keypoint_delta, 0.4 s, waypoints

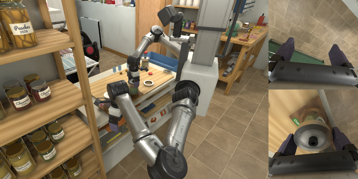R -3 624 1037, 0 100 0, 43 0 -90, 94. L -66 532 534, 0 100 0, 38 0 92, 94. Base. Camera 756, 0 56 83, 100 0 0

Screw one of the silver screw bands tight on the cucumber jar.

R500500501460501466542501532 L500500500 B500500500
